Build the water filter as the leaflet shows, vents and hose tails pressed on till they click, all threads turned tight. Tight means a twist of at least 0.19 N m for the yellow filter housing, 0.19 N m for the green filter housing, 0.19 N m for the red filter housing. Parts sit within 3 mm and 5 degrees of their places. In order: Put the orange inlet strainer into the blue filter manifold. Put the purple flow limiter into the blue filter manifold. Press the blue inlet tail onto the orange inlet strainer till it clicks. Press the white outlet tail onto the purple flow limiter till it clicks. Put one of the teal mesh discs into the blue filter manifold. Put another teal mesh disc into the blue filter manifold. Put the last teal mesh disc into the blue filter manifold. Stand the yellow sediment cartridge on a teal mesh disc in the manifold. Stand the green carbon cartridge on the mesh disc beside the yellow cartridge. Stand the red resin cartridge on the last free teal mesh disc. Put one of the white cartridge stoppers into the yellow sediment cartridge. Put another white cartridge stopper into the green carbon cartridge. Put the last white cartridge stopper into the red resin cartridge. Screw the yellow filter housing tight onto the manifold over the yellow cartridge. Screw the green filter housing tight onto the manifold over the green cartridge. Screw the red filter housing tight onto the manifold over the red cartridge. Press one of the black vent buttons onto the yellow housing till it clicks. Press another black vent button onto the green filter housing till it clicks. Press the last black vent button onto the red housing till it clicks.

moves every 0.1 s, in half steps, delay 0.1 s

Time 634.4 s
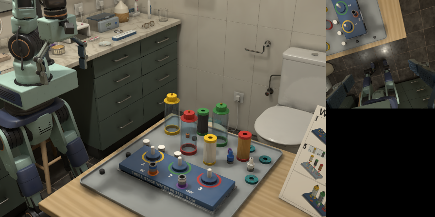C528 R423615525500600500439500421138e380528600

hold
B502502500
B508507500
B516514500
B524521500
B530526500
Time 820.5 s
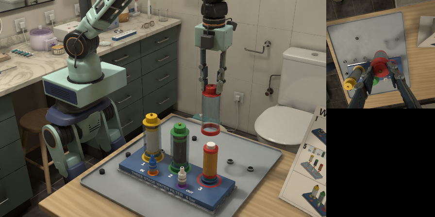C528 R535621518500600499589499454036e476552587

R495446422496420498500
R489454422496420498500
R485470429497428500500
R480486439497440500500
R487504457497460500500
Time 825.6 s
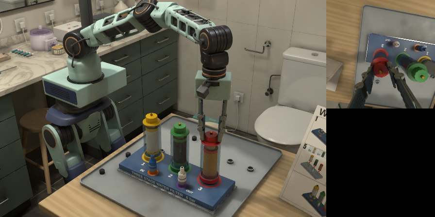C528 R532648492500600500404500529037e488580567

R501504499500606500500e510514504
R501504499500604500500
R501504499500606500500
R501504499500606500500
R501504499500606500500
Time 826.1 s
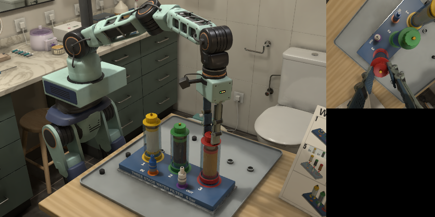C528 R532648492499600500471499596037e490583568

R500504500500598500500e508514503
R500504500500562500500
hold
hold
hold
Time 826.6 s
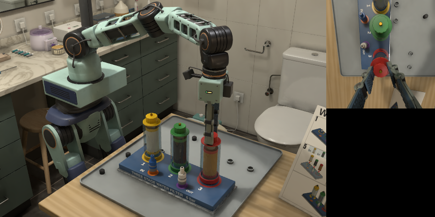C528 R532648492499600500536500593037e491585568

R501502499500500500520
R501500499500494500500
R500500500500458500500
R500498500500420500500
R500498500500402500500
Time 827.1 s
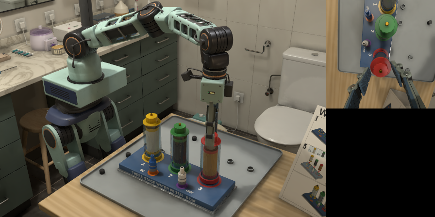C528 R532648492499600501516500599057e491584568

R500498500500398500500
R500500500500398500500e497494500
R500500500500398500500
R500500500500398500500
R500500500500398500500
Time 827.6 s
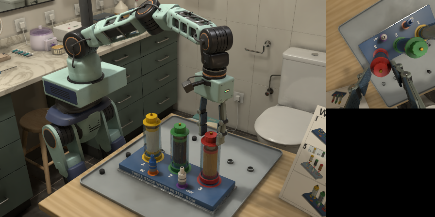C528 R532648492499600500429499571057e489582567

R500500500500396500500e496494496
R500500500500398500500
R500500500500400500500
R500500500500398500500
R500500500500400500500e494494494
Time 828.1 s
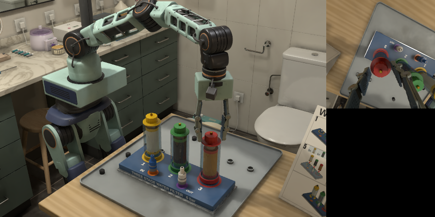C528 R532648492500600500401500483057e487579567

R500500500500398500500
R500500500500400500500
R500500500500398500500
R500500500500398500500e496498496
R500500500500398500500
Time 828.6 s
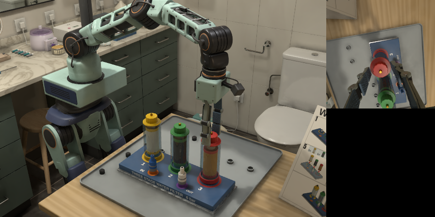C528 R532648491500600501457501410057e485577565

R501500501500400500500
R500500500500400500500
R499500499500400500500
R500500500500398500500
R500500500500398500500e496496498
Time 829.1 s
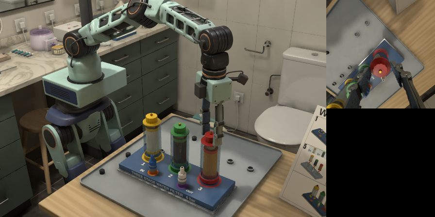C528 R532648491500600501548501412057e483576563

R500500500500406500472
R500502500500440500500
R500502500500486500500
R500502500500540500500
R501500501500582500500
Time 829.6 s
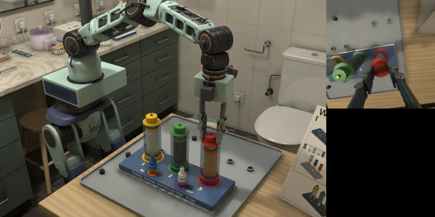C528 R532648491499600501584501446037e482575562

R501502501500598500500
R501502499500602500500
R501502499500602500500e513512507
R501502499500602500500
R503502500500602500500
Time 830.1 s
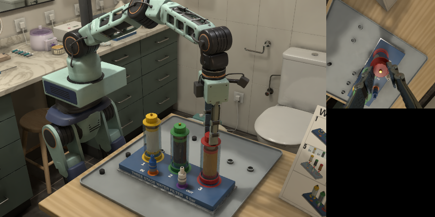C528 R532648492500600501508501400036e484576564

R501502499500600500500
R501502499500602500500
R501502499500602500500
R501502499500600500500e513514505
R501502499501602501500
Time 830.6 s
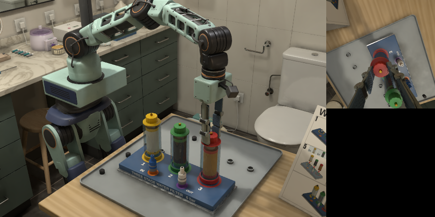C528 R532648492500600501424501435036e486577566

R501502499501602501500
R501502499500602500500
R501502499500602500500
R501502499500600500500
R501502499500602500500e511512506
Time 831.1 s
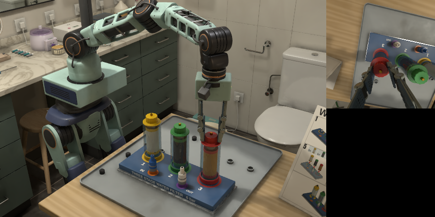C528 R532649492500600501403500525036e488580567

R500502497500602500500
R501502499499600501500
R501502499499600501500
R500502497500602500500
R499502499500604500500e508514500
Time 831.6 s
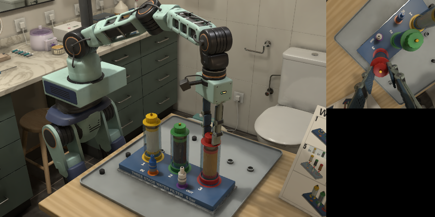C528 R532649492500600500463500593036e490582568

R500502500501602501500
R500502500501594501500
R500502500501560501500
hold
hold
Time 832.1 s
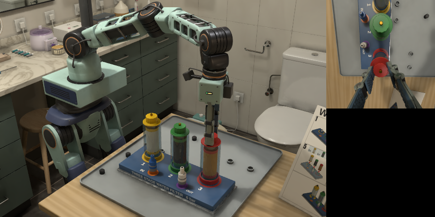C528 R532649492500600500536500593036e491585568

R500502500500500500500
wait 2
R500500500500500500521
R500498500500494500500
R500498500500458500500
R500498500500418500500
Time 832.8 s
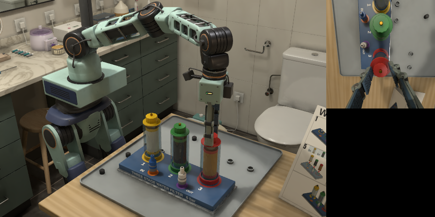C528 R532649492499600500531500595051e491584568

R500498500500402500500e499496496
R499500499500400500500
R500502500500400500500
R500500500500398500500
R500498500500398500500
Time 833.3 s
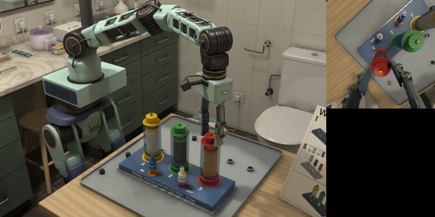C528 R532649492500600500443499582057e490582568

R501498499500400500500e496496496
R500500500500398500500
R500502500500398500500
R500500500500398500500
R500500500500398500500
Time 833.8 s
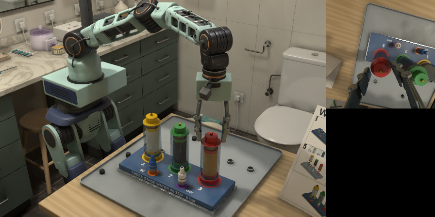C528 R532649491500600501400500502057e488580567

R500500500500398500500e494496497
R500500500500398500500
R500500500500398500500
R500498500500400500500
R500500500500400500500
